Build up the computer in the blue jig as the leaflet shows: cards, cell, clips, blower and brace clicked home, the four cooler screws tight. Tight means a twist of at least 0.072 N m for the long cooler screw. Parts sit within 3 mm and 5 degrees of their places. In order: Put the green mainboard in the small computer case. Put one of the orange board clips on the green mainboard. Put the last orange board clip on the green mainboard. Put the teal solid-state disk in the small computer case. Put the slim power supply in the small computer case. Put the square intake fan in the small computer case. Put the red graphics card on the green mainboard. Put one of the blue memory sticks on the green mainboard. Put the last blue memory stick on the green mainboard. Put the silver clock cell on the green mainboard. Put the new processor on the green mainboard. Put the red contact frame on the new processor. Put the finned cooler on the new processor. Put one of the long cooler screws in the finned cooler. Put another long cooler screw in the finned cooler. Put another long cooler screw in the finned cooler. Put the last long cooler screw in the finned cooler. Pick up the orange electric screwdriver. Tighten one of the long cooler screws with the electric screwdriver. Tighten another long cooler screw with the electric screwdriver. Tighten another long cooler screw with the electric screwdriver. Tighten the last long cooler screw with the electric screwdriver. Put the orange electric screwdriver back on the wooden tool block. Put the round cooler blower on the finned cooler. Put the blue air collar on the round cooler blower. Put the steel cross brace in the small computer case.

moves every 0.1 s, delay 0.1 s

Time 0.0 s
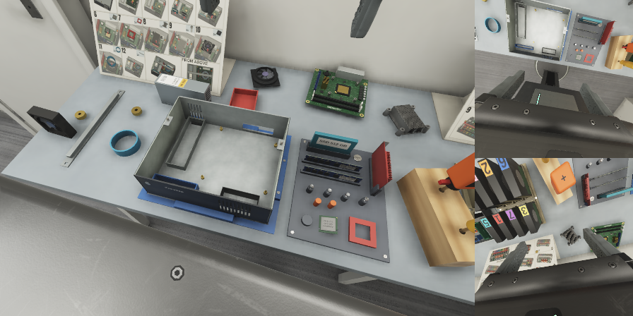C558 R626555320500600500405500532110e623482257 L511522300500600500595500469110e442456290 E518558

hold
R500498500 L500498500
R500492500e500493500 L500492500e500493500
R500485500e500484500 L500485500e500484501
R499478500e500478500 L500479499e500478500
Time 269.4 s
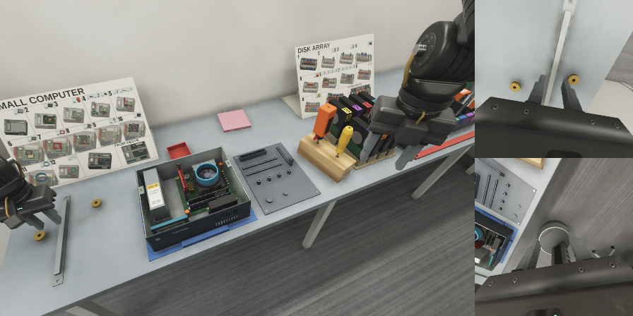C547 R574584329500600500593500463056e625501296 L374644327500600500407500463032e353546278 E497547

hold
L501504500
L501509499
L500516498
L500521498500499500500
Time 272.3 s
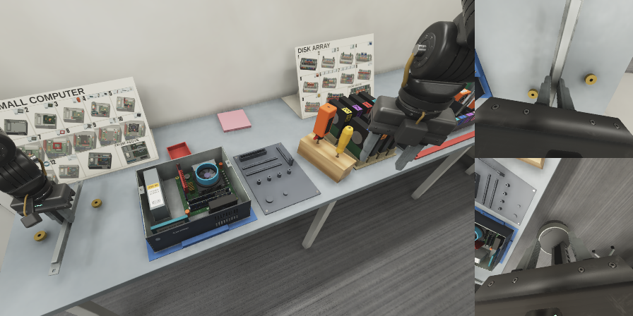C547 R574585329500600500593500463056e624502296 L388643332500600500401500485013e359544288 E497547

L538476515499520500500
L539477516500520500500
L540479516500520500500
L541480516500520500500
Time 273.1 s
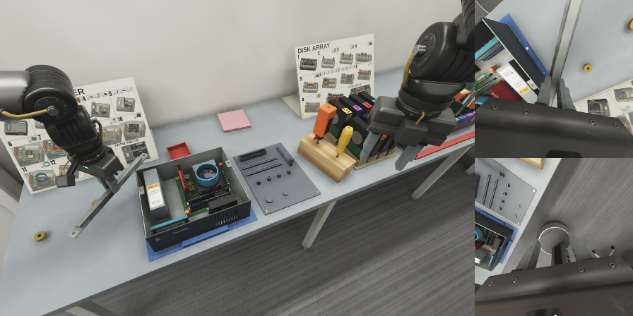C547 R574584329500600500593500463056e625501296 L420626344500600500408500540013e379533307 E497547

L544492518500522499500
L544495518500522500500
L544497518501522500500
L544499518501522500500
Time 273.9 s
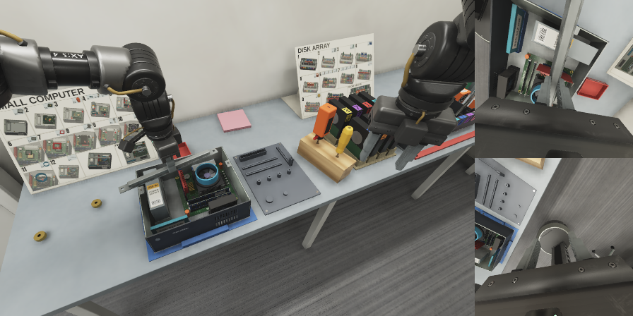C547 R574584329500600500593500463056e624501296 L457623359500600500451500587013e414530323 E497547

L512517505501506500500
L504515501501502500500
L500509500
hold
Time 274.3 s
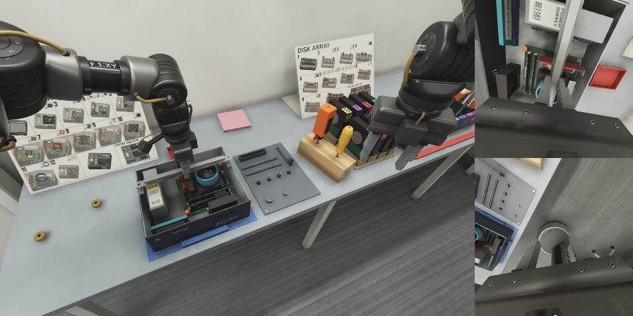C547 R574584329500600500593500463056e624501295 L464630362500600500462500593013e422534325 E497547

hold
hold
hold
hold
L499503500
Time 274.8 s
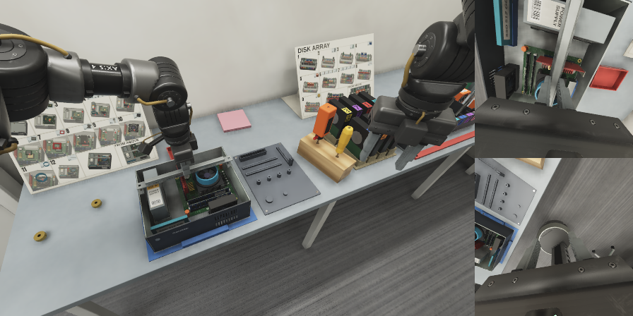C547 R574584329500600500593500463056e624501296 L464630362500600500462500593013e422534325 E497547

L498507500
L499509500
L499509500
L500508499500501500500
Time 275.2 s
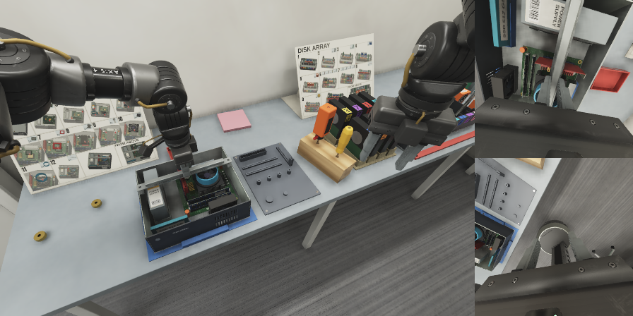C547 R574584329500600500593500463056e624501296 L463633362500600500462500593013e422536325 E497547

L500507499
L500504500
hold
hold
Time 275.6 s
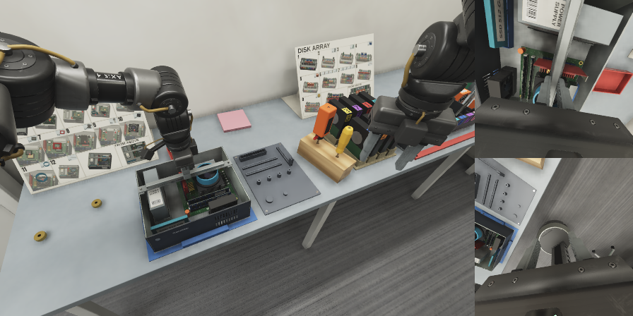C547 R574584329500600500593500463056e624501296 L463635362500600500463500593013e422538326 E497547

hold
L500504500
L500506500
L500509500
L500512500
L499515500
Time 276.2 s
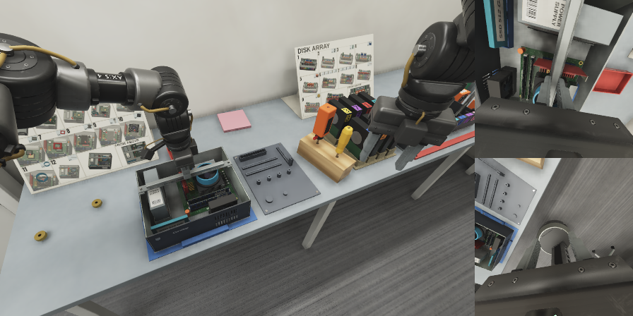C547 R574584329500600500593500463056e624501296 L463635363500600500463500593013e422538326 E497547

L500516500
hold
L500516500499500500500
hold
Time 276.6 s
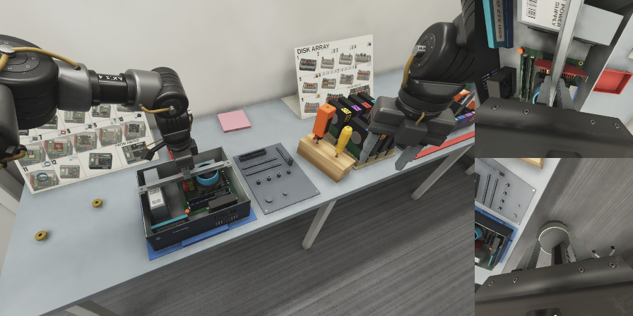C547 R574584329500600501593500463056e624501297 L463636363500600501463499593013e422539327 E497547

hold
L500514500
L500511500
L500507500
L500502500
L500499500
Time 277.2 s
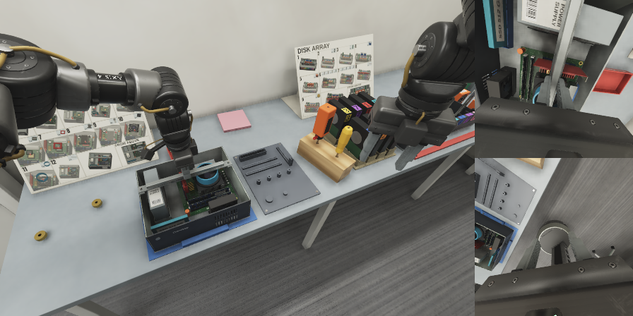C547 R574584329500600500593500463056e624501296 L463635363500600501463499593013e422538326 E497547

L500497500
hold
hold
L500497500500500500511
hold
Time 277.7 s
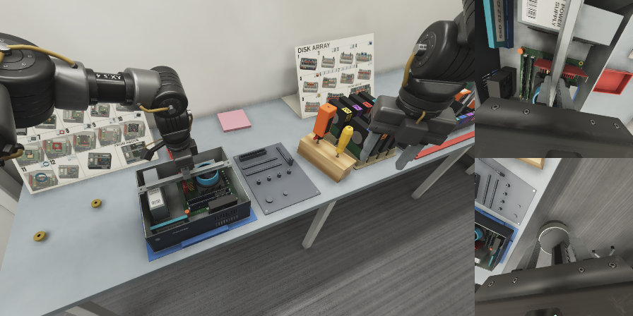C547 R574584329500600500593500463056e624501295 L463635362500600500463500593013e422538326 E497547

hold
hold
L500499499
L500496499
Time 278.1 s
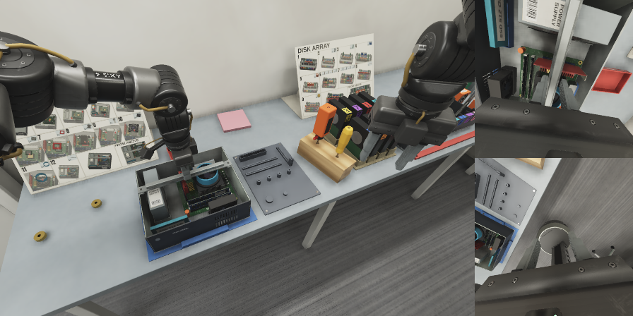C547 R574584329500600500593500463056e624501296 L463635362500600500462500593024e422537326 E497547

L498488498
L496477496
L490468490500501500500
L481465481500502500500
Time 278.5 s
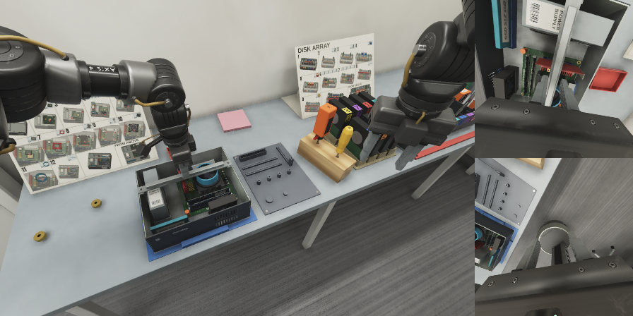C547 R574584329500600500593500463056e624501295 L462629361500600500462500593024e420534325 E497547

L472467475499502500500
L467470471499502500500
L465473468499502500500
L465474467500503500500
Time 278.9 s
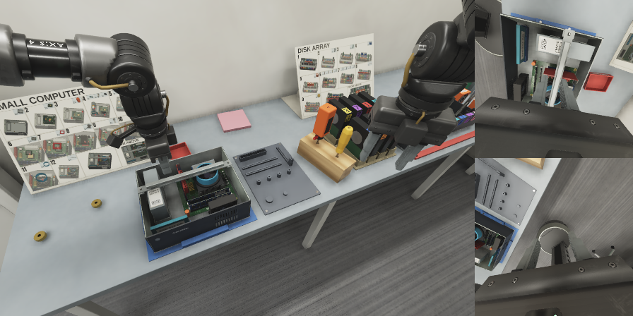C547 R574584329500600500593500463056e625501296 L450614350500600500466500594024e401521316 E497547

L465475467500503500500e460480472
L464476467499503500500e462481470
L464476466499503500500e463482467
L464476466e466477462
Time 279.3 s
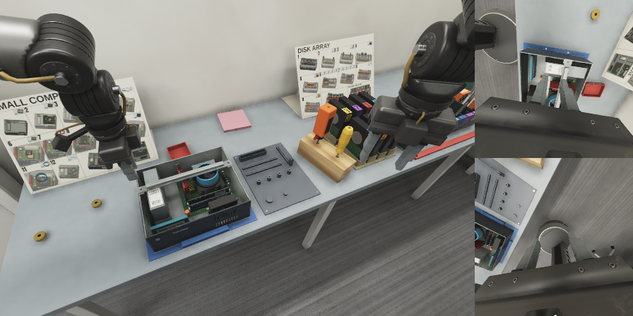C547 R574584329500600500593500463056e624501296 L437604338500600501469499595024e388515307 E497547

L467478469499502500500e471479463
L471479473499502500500
L479484480
L487491488499501501500
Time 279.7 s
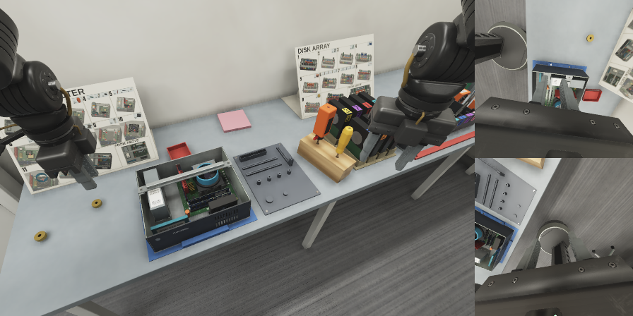C547 R574584329500600500593500463056e625501296 L423595326501600501472500596024e375507292 E497547

L494497495
L498499499
L500500500500500500500
hold
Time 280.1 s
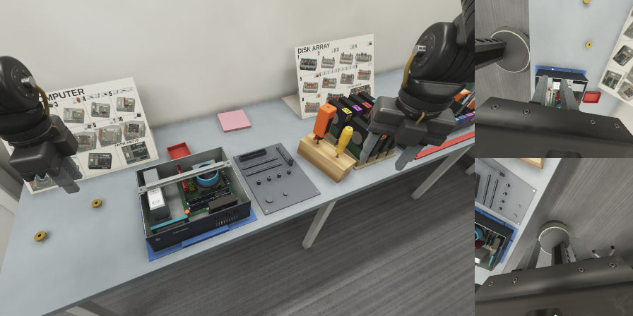C547 R574585329500600500593500463056e625501296 L419592322500600500473500596024e372506287 E497547

hold
hold
hold
hold
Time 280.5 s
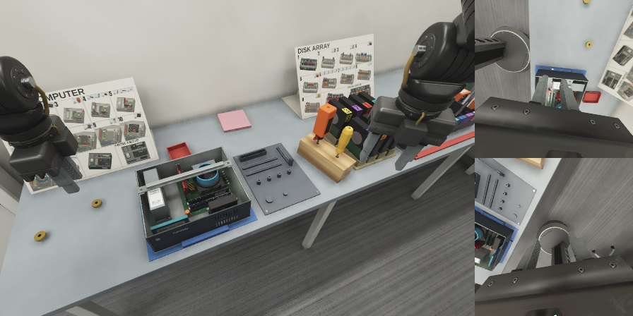C547 R574584329500600500593500463056e625501296 L419592322500600500473500596024e372507288 E497547

hold
hold
hold
hold
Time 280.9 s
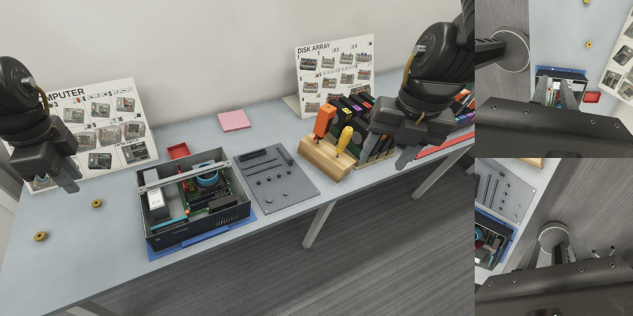C547 R574585329500600500593500463056e624501296 L419592322500600500473500596024e371507287 E497547

hold
hold
hold
hold
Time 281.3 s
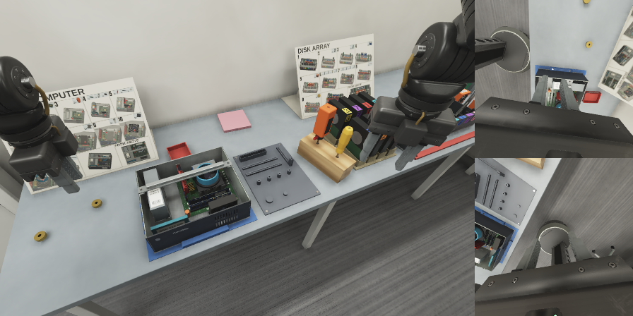C547 R574585329500600500593500463056e625501296 L419592322500600500473500596024e372507288 E497547

done
